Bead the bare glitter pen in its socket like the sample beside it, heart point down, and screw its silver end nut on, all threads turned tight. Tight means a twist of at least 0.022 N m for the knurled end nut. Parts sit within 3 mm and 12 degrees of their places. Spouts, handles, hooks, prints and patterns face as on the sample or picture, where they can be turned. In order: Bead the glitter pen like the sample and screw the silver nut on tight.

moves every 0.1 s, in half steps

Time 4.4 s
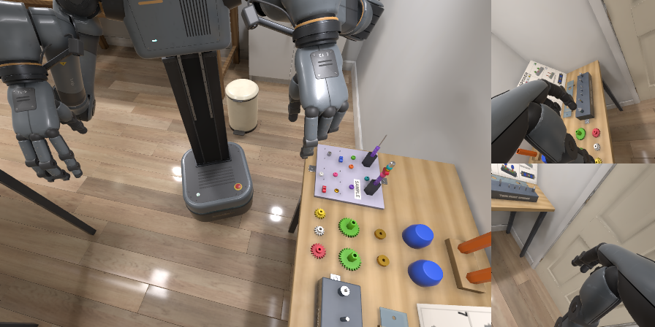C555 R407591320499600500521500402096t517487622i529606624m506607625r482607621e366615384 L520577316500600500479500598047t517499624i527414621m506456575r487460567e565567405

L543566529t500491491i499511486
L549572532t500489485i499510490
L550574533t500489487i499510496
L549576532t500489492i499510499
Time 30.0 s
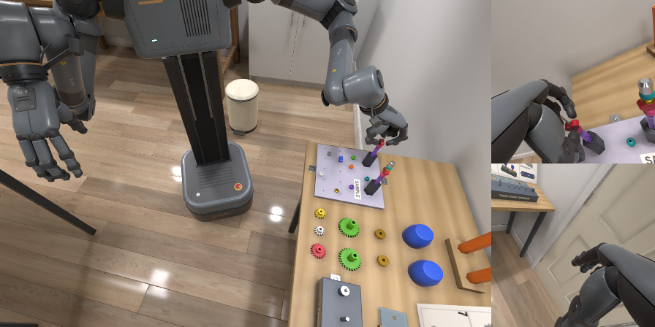C555 R407591320499600500521500402096t517487622i529606624m506607625r482607621e366615384 L593633357505600491400504492009t518472607i525436609m506456574r487460566e568582451

L500488500500506500500
L497478498500512500500e508476507
L490466492501520498500
L484460484503526499500
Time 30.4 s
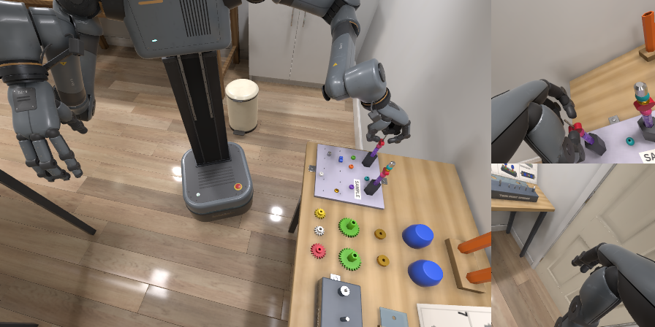C555 R407591320499600500521500402096t517487622i529606623m506607625r482607621e366615384 L592629356504600491400505501009t518472607i525436609m506456575r487460566e569578453

L472466473503532499500
L462470465502534501500
L457478462502536501500
L456480460503536499500
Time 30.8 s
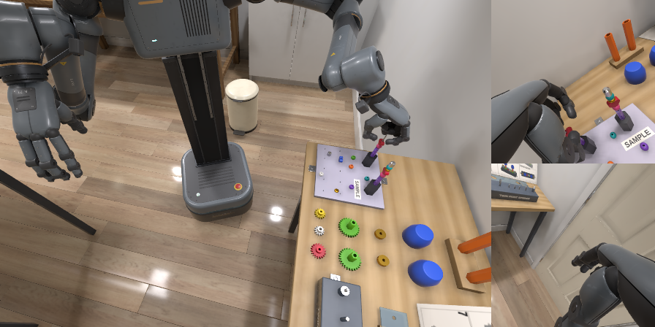C555 R407591320499600500521500402096t517487622i529606623m506607625r482607621e366615384 L586623351503600492403504522009t518472607i525436609m506456575r487460566e570575451

L456480460503536499500
L456480460502534501500
L456482460502534501500
L454482459503536499500e505492475
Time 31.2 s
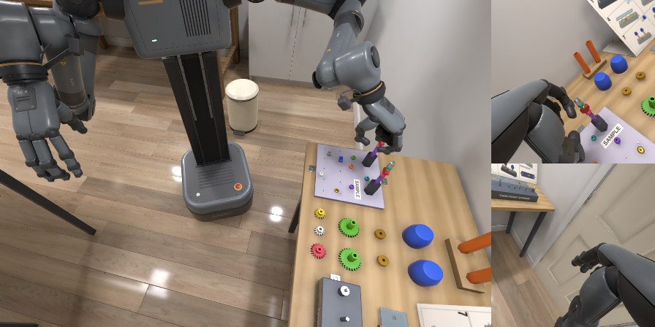C555 R407591320499600500521500402096t517487622i529606624m506607625r482607621e366615384 L575618341501600494413504550009t518472607i525436609m506456575r487460566e571574447

L456482460503536499500e505490475
L458488461502534501500
L460502462500534500500
L466522467500536500500
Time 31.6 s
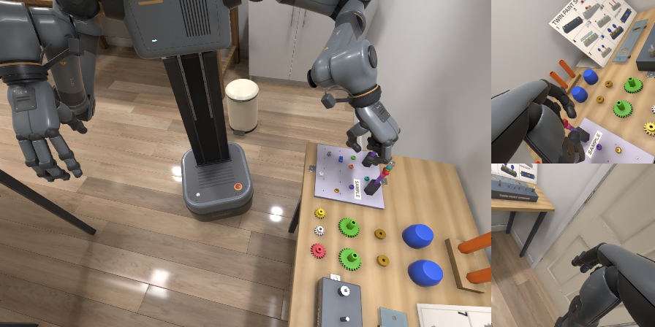C555 R407591320499600500521500402096t517487622i529606624m506607625r482607621e366615384 L566616332501600495429504571009t518472607i525436609m506456575r487460566e572574441

L480544482502536501500
L494558494502536501500
L500562500503534499500
L501562503503534499500
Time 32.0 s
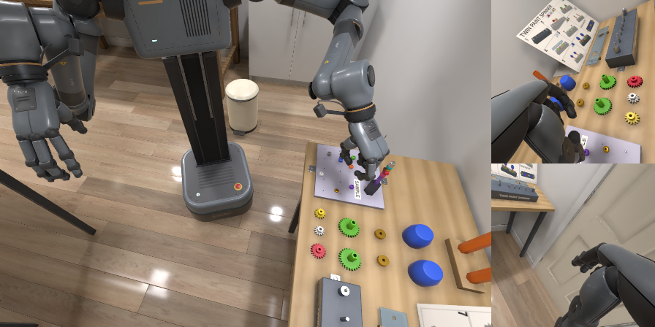C555 R407591320499600500521500402096t517487622i529606623m506607625r482607621e366615384 L563625330500600497448503585009t518472607i525436609m506456575r487460566e571576442

L500562500500534500500
L500564500502536501500
L500564500502536501500
L500558500500532500500
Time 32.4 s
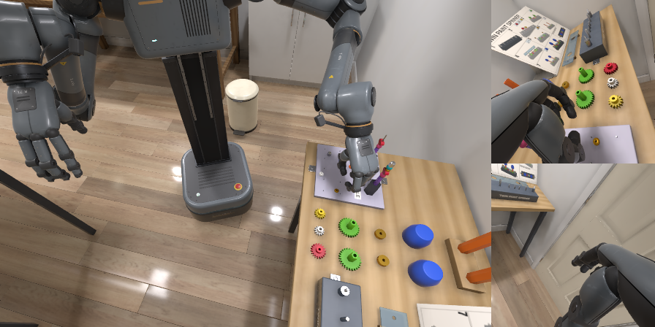C555 R407591320499600500521500402096t517487622i529606624m506607625r482607621e366615384 L563641330500600499476501597009t518472607i525436609m506456575r487460566e570578443

L502550501501526498500
L502536501501520498500
L500522500502514501500
L500512500502508501500
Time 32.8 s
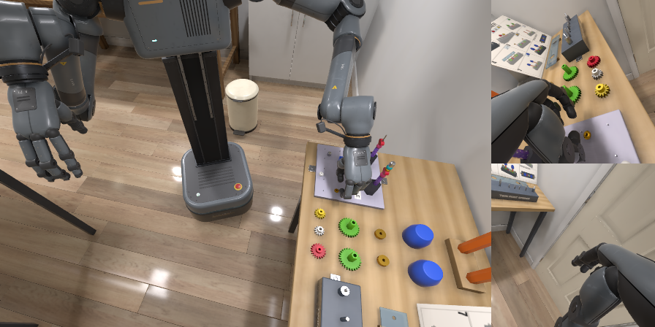C555 R407591320499600500521500402096t517487622i529606623m506607625r482607621e366615384 L563649330500600500492500600009t518472607i525436609m506456575r487460566e570579441

L500506500500504500500
hold
hold
hold
L500500500
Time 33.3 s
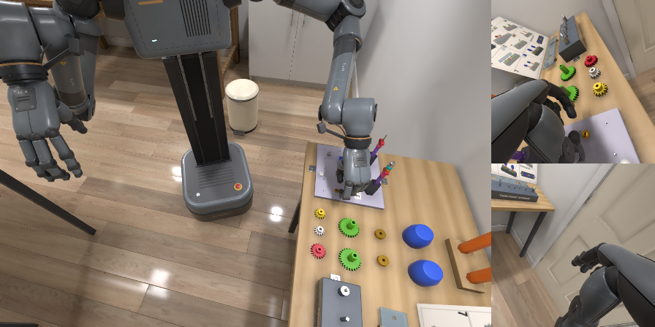C555 R407591320499600500521500402096t517487622i529606624m506607625r482607621e366615384 L563650330500600500493500600009t518472607i525436609m506456575r487460566e570579441

L502504501
L501508503
L501510503
L501510503
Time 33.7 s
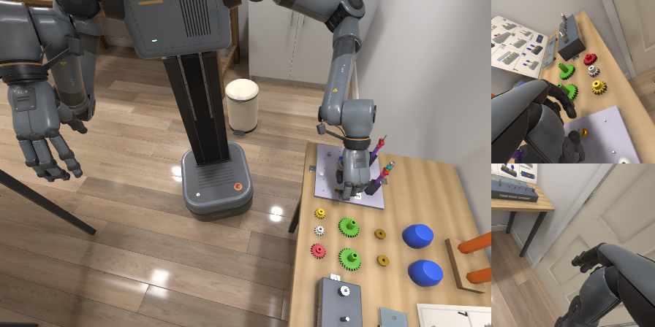C555 R407591320499600500521500402096t517487622i529606623m506607625r482607621e366615384 L563652330500600500493500600009t518472607i525436609m506456575r487460566e570579441

L501510503
L499512502
L499512502
L500510500
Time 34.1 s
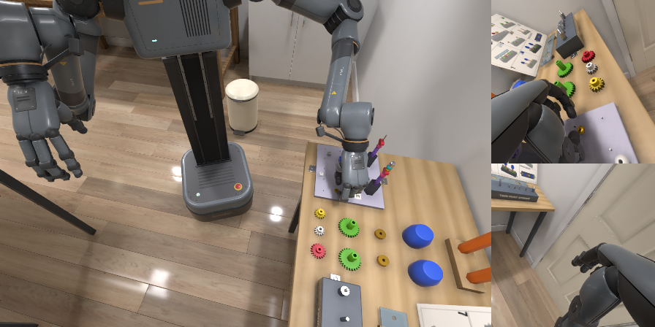C555 R407591320499600500521500402096t517487622i529606624m506607625r482607621e366615384 L563654331500600500493500600009t518472607i525436609m506456575r487460566e569581441

L500508500
L500508500
L500510500
L500510500
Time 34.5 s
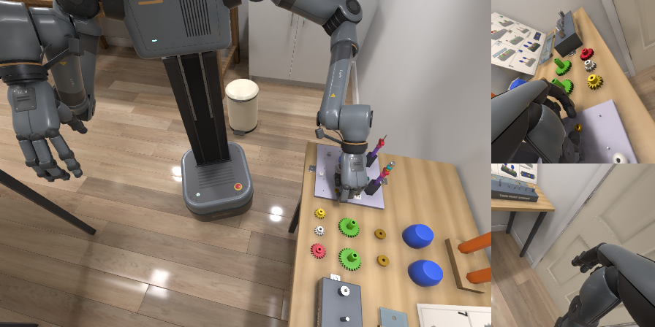C555 R407591320499600500521500402096t517487622i529606623m506607625r482607621e366615384 L563656331500600500493500600009t518472607i525436609m506456575r487460566e569582441

L500510500
L500510500
L500510500e499500497
L500510500
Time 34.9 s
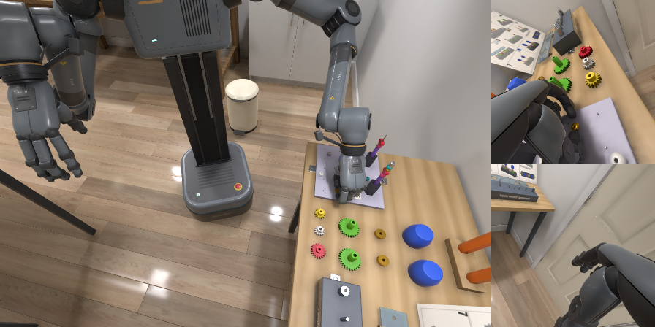C555 R407591320499600500521500402096t517487622i529606623m506607625r482607621e366615384 L563658330500600500493500600009t518472607i525436609m506456575r487460566e568583441

L500500500
hold
hold
hold
hold
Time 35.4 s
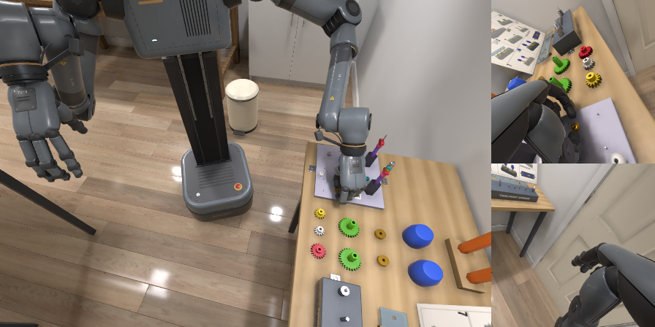C555 R407591320499600500521500402096t517487622i529606624m506607625r482607621e366615385 L563658330500600500493500600009t518472607i525436609m506456575r487460566e568583441

Li500499500
hold
L501500503
L498498503
L499498502
hold
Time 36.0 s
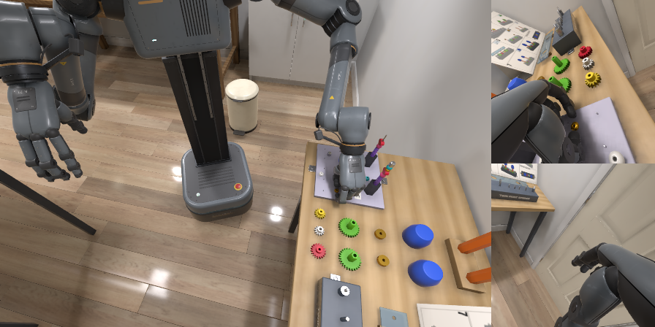C555 R407591320499600500521500402096t517487622i529606623m506607625r482607621e366615385 L563658331500600500493500600010t518472607i526436609m506456575r487460566e568582441

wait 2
Lt500495500i500505500
hold
Li500505500
Li500505500
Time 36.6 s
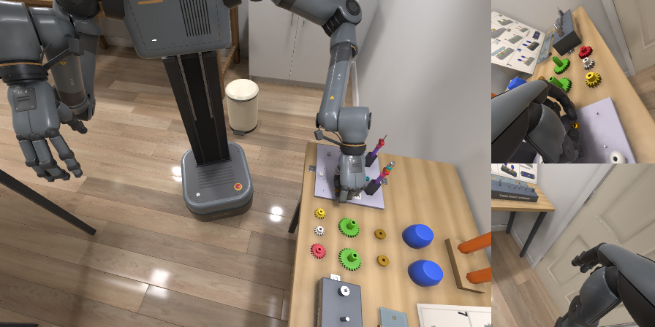C555 R407591320499600500521500402096t517487622i529606623m506607625r482607621e366615385 L563658331500600500493500600004t518468607i525440609m506456575r487460566e568582441

Li500505500
Lt500498500i500505500
Lt500497500i500505500
Lt500499499i500501499
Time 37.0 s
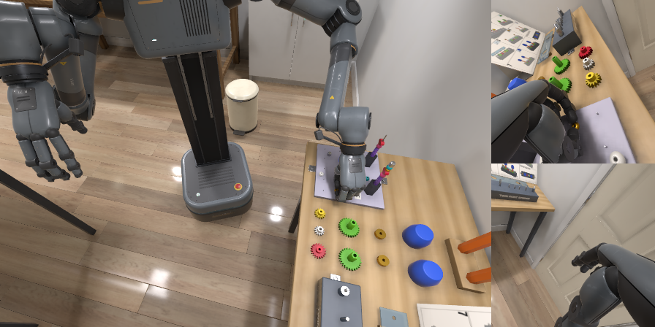C555 R407591320499600500521500402096t517487622i529606623m506607625r482607621e366615385 L563658331500600500493500600000t517467608i525444610m506456575r487460566e568582441

Lt501497498i500503497m500500498r500500498
Li500504497m500500497r500500497
Lt501494498i500506497
Lm500500497r500500497
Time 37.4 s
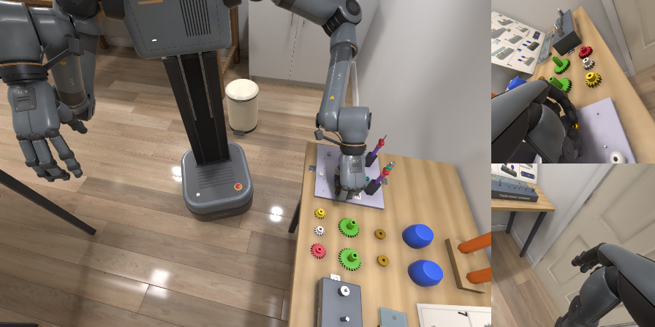C555 R407591320499600500521500402096t517487622i529606623m506607625r482607621e366615385 L563658331500600500493500600000t517467607i525445609m506456572r487460564e568582441

Lt501493498i500507497m500500497r500500497
Lt501493497m500500497
Lm500500497r500500497
L500498500
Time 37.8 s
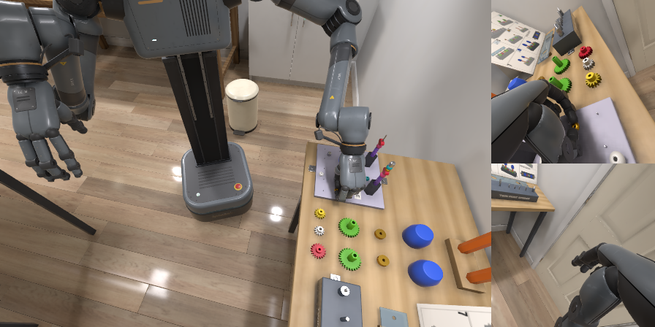C555 R407591320499600500521500402096t517487622i529606624m506607625r482607621e366615385 L563658331500600500493500600000t516467608i525445609m506456569r487460561e568582441

L500490500t502493497m500500497r500499497
L500478500
L500462500m500500497r500499498
L500446500
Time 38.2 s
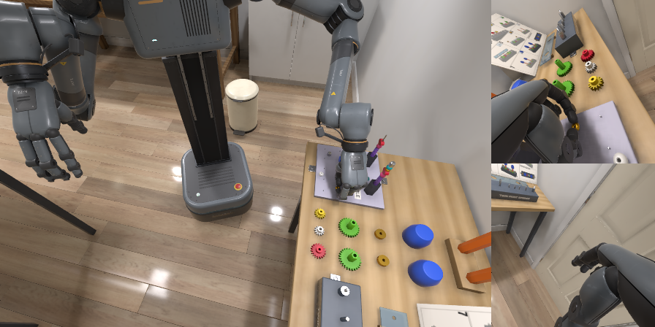C555 R407591320499600500521500402096t517487622i529606623m506607625r482607621e366615385 L563653331500600500493500600000t516467608i525445609m506456566r487459558e570580442

L502430501
L508420507m500499498r500499499
L517414514
L529416525
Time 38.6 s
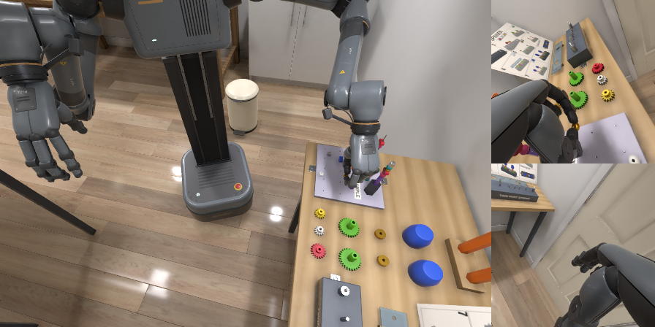C555 R407591320499600500521500402096t517487622i529606623m506607625r482607621e366615385 L565637332500600500493500600000t516467608i525445609m506455563r487458557e573568444

L541426537
L553438545503500499500
L562454553505500498500
L566466555507500499500
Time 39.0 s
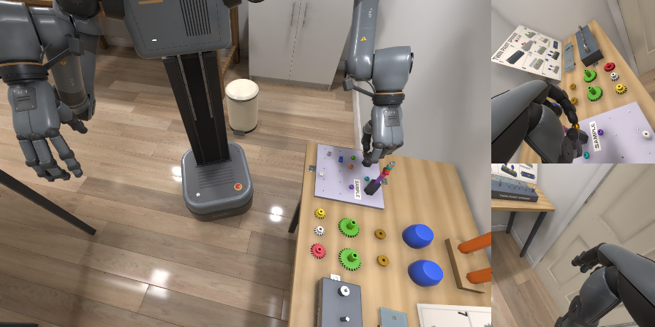C555 R407591320499600500522500402096t517487622i529606624m506607625r482607621e366615385 L576624342501600501493499600000t516467608i525445609m506455563r486458557e572543450

L567472556507500499500
L563474551505500498500
L554478544505500498500
L541482534
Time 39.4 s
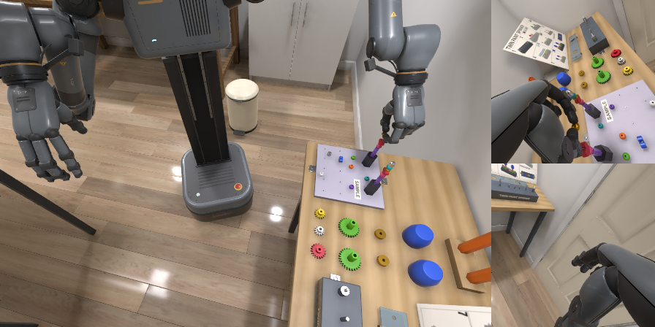C555 R407591320499600500521500402096t517487622i529606623m506607625r482607621e366615385 L589618353502600505493495600000t516467608i525445609m506455563r486458557e565522447

L526490524
L514496512503500499500
L506498506
hold
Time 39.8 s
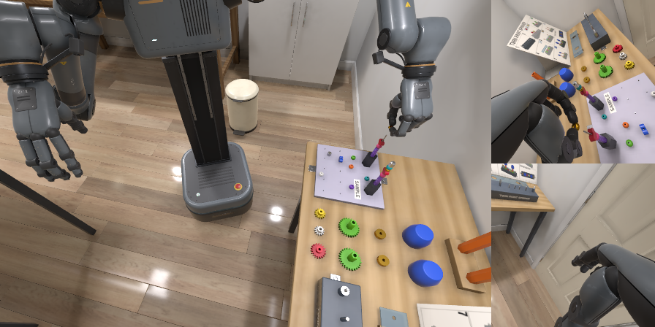C555 R407591320499600500521500402096t517487622i529606624m506607625r482607621e366615385 L593617356502600507494494600000t516467608i525445609m506455563r486458557e564520448

hold
hold
hold
L500504500
L500508500
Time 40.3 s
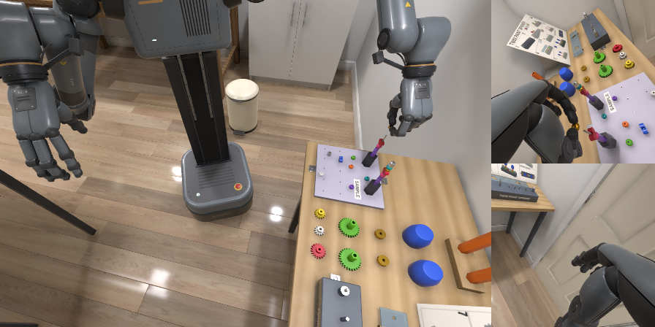C555 R407591320499600500521500402096t517487622i529606623m506607625r482607621e366615385 L593617356502600507493493600000t516467608i525445609m506455563r486458557e564520448

L500510500t503493497
L500510500
L500512500
L500512500
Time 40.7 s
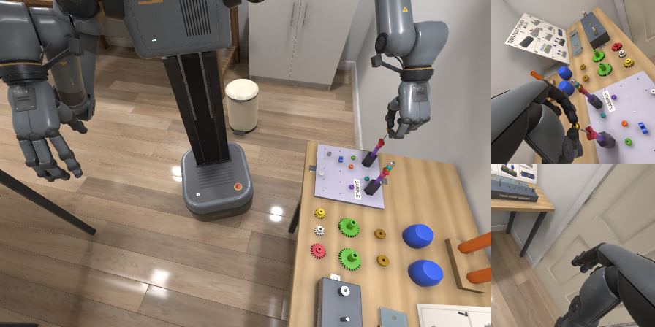C555 R407591320499600500521500402096t517487622i529606624m506607625r482607621e366615385 L593619356502600507493493600000t517467608i525445609m506455563r486458557e565522448

L500510500
L500510500
L498510499
L498510499
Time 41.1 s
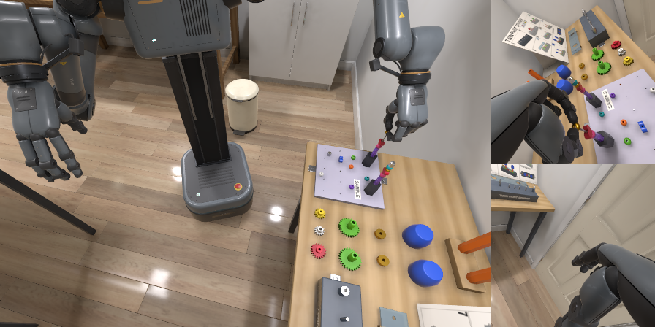C555 R407591320499600500521500402096t517487622i529606624m506607625r482607621e366615385 L593622356502600507493493600000t517467608i525445609m506455563r486458557e566524448

L499510502
L501512503
L500512500
L499500502
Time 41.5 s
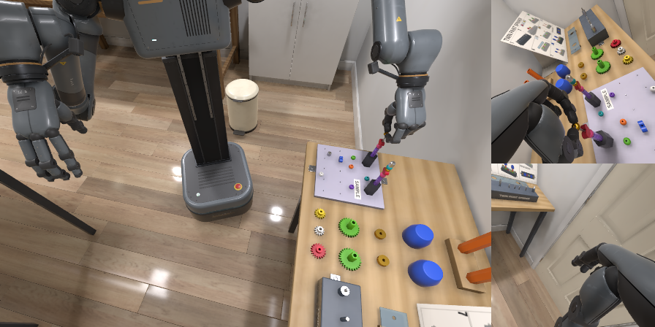C555 R407591320499600500521500402096t517487622i529606623m506607625r482607621e366615385 L593623356502600507493494600001t517467608i525445609m506455563r486458557e567526448

hold
L501500498
hold
hold
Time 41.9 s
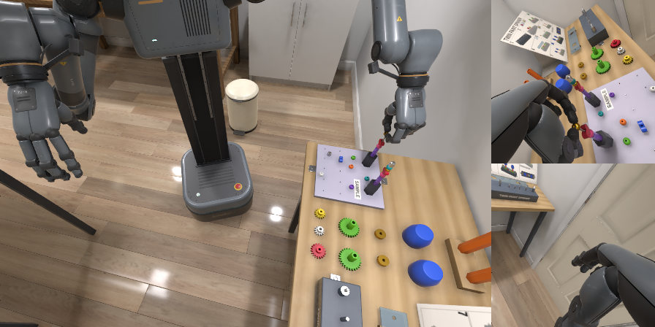C555 R407591320499600500521500402096t517487622i529606623m506607625r482607621e366615385 L593623356502600507493493600001t517467608i525445609m506455563r486458557e567525448

hold
hold
L500496500
L500492500
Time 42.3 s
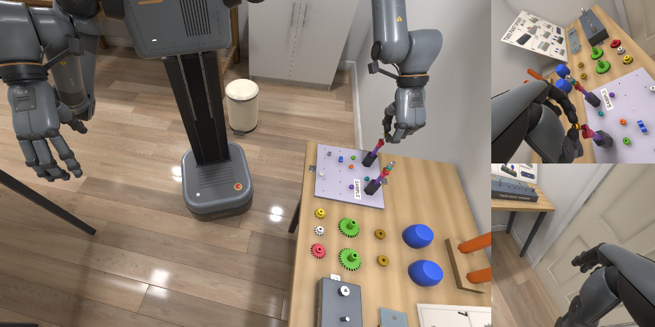C555 R407591320499600500521500402096t517487622i529606624m506607625r482607621e366615385 L593623356502600507493493600001t517467608i525445609m506455563r486458557e567525448

L501492498
hold
L501504498
L501508498
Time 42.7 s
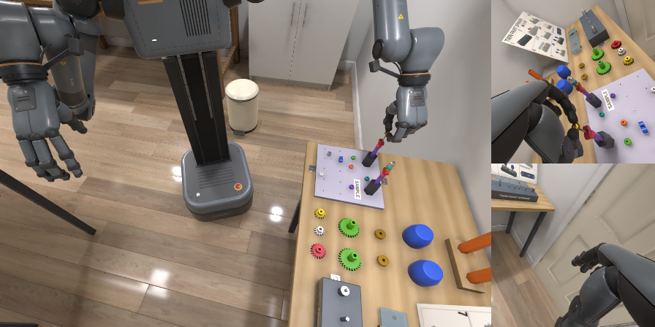C555 R407591320499600500521500402096t517487622i529606624m506607625r482607621e366615385 L593622356502600507493493600001t517467608i525445609m506455563r486458557e567525448

L500510500
L500510500
L500510500
L500510500
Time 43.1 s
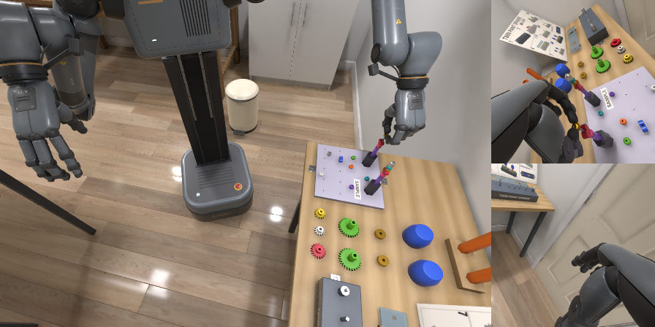C555 R407591320499600500521500402096t517487622i529606623m506607625r482607621e366615385 L594625356502600507493493600001t517467608i525445609m506455563r486458557e568527448

L500510500
L500510500
L500510500
L500510500
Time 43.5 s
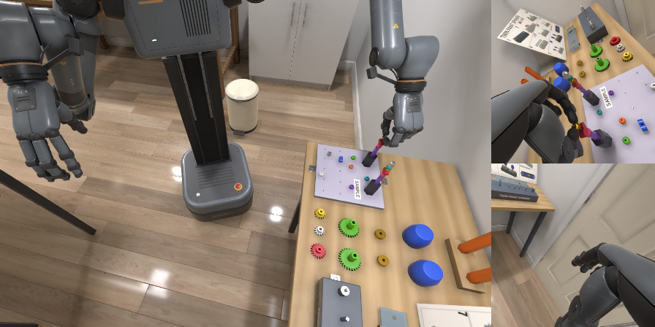C555 R407591320499600500521500402096t517487622i529606624m506607625r482607621e366615385 L594627356502600507493493600001t517467608i525445609m506455563r486458557e569530449

L500512500
L500510500
L500506500
hold
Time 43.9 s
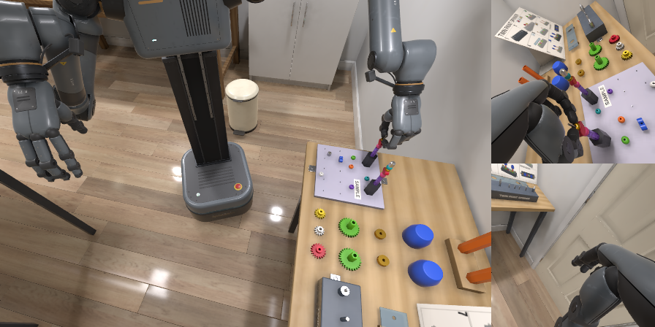C555 R407591320499600500521500402096t517487622i529606624m506607625r482607621e366615385 L594629356502600507493493600001t517467608i525445609m506455563r486458557e569532449

hold
hold
Lt502496498i500503498
Lt500499500i500501500
Lt500501500i500499500
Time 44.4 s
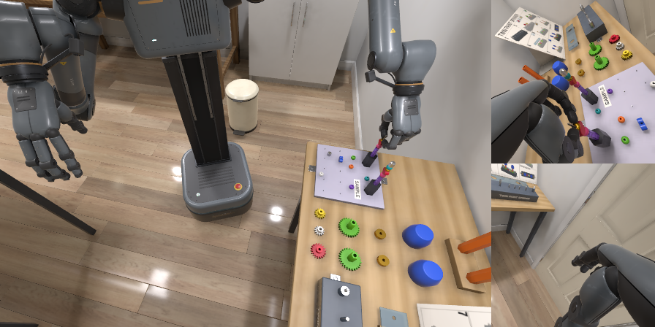C555 R407591320499600500521500402096t517487622i529606623m506607625r482607621e366615385 L594629356502600507493493600001t518468608i525445609m506455563r486458557e569532449

Lt500502500i500498500
Lt500503500i500497500
Lt500505500i501493500m500501503r500501502
Li501492500m500501507r500501505
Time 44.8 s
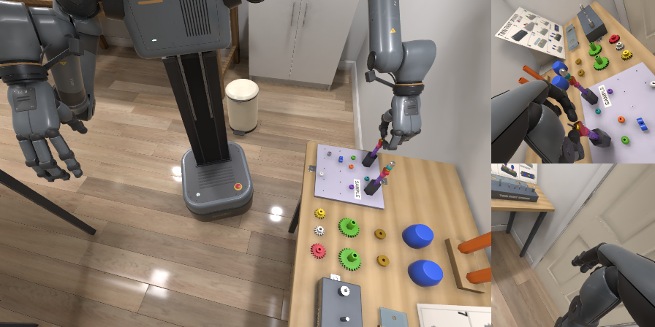C555 R407591320499600500521500402096t517487622i529606623m506607625r482607621e366615385 L594629356502600507493493600007t517471608i525440609m506456564r487458557e569532449

Lt500502500m500502507r500502506
Lm500501507r500502506
Lt500499500m500500505r500501505
Lm500499504r500500504
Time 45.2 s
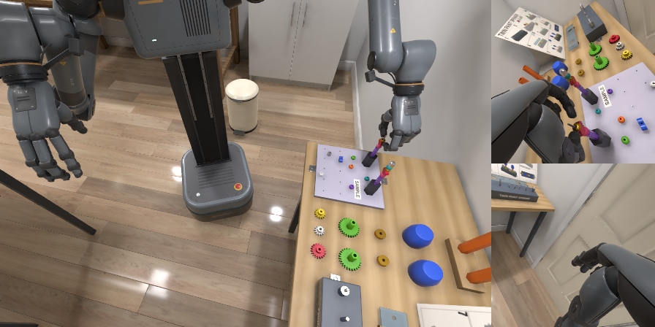C555 R407591320499600500521500402096t517487622i529606624m506607625r482607621e366615385 L594629356502600507493493600009t517472608i526435609m506457573r487460565e569532449

hold
hold
L502494501500494500500m500500501
L502486501500486500500
L499478502498480499500
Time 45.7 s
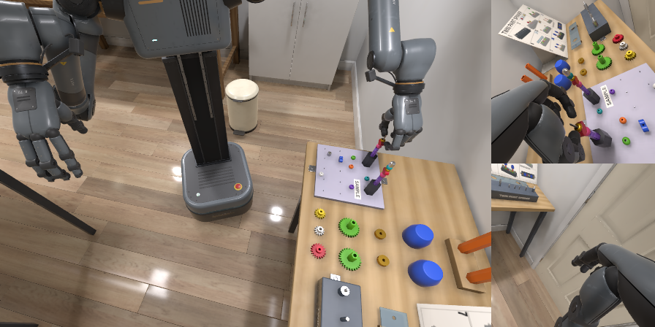C555 R408591320499600500521500402096t517487622i529606624m506607625r482607621e366615385 L594628356502600507488493599009t517472608i526435609m506456575r487460566e569530449

L497472501499476497500
L497470498499470497500
L495470493498466499500
L491480483498464499500
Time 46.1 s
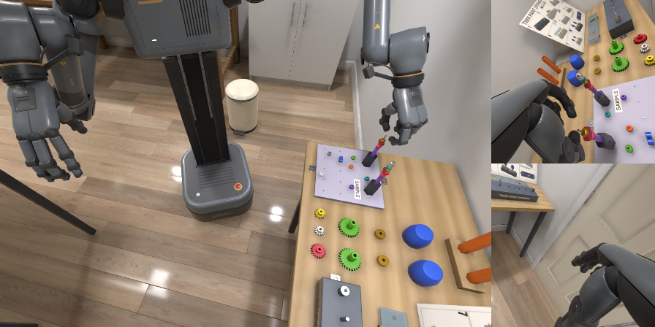C555 R407591320499600500521500402096t517487622i529606623m506607625r482607621e366615385 L593622356502600507471494595009t517472608i526435609m506456575r487460566e565521446

L489496475498464499500
L489510471498464499500
L490520472497464498500
L491524475497462498500
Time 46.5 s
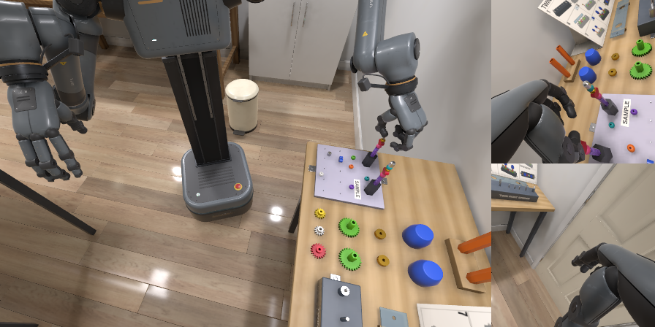C555 R407591320499600500521500402096t517487622i529606624m506607625r482607621e366615385 L591622350501600506447496584009t517472608i526435609m506456575r487460566e570534449

L490524476499462497500
L489526478499464497500
L490532481499466497500
L493534484499464497500
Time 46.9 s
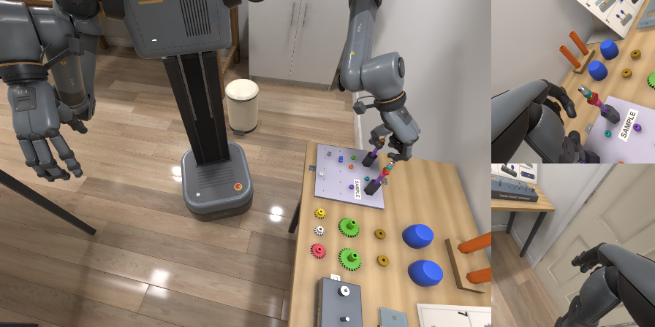C555 R407591320499600500522500402096t517487622i529606624m506607625r482607621e366615385 L589628345501600505423498564009t517472608i526435609m506456575r487460566e573557448

L493536487499464497500
L495536493497464496500
L497538496497464496500
L500538500499464497500
